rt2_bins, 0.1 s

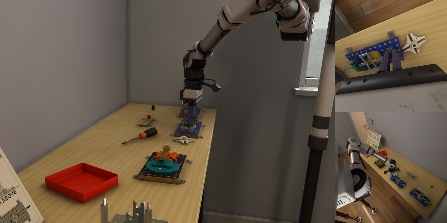R 538 206 58, 0 1 -100, -19 98 1, 8. Base. Camera 108 1233 350, 45 -87 -23, -89 -46 3

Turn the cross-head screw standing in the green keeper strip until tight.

0 128 128 128 128 128 121 255 128 128 128
